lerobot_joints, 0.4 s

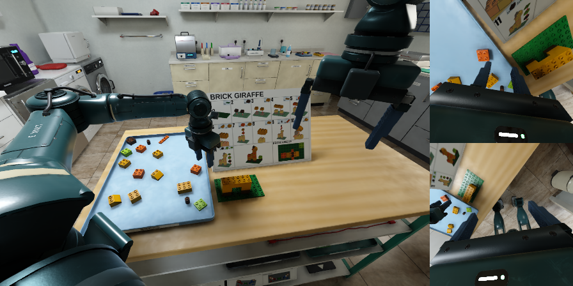R joints 122 10 -95 76 120 -97 67, 444 6 316, 0 0 -100, 0 -100 0, 110. L joints 93 65 -96 108 88 -83 34, 445 307 95, 7 -1 -100, -17 -99 0, 43. Torso joints 379. Base. Camera 103 47 482, 68 43 -59, 54 -84 0
{"right_j1.pos": 121.6, "right_j2.pos": 9.5, "right_j3.pos": -95.3, "right_j4.pos": 76.4, "right_j5.pos": 120.4, "right_j6.pos": -97.4, "right_j7.pos": 67.4, "right_grip.pos": 100, "left_j1.pos": 93.0, "left_j2.pos": 64.8, "left_j3.pos": -96.0, "left_j4.pos": 108.3, "left_j5.pos": 88.1, "left_j6.pos": -83.3, "left_j7.pos": 34.0, "left_grip.pos": 40, "t1.pos": 379.4, "forward.pos": 0.0, "left.pos": 0.0, "turn_left.pos": 0.0}

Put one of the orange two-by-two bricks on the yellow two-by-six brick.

{"right_j1.pos": 121.6, "right_j2.pos": 9.6, "right_j3.pos": -95.4, "right_j4.pos": 76.5, "right_j5.pos": 120.4, "right_j6.pos": -97.4, "right_j7.pos": 67.4, "right_grip.pos": 100, "left_j1.pos": 90.5, "left_j2.pos": 66.8, "left_j3.pos": -96.6, "left_j4.pos": 102.6, "left_j5.pos": 88.2, "left_j6.pos": -83.5, "left_j7.pos": 41.2, "left_grip.pos": 40, "t1.pos": 379.4, "forward.pos": -0.1, "left.pos": 0.0, "turn_left.pos": 0.0}
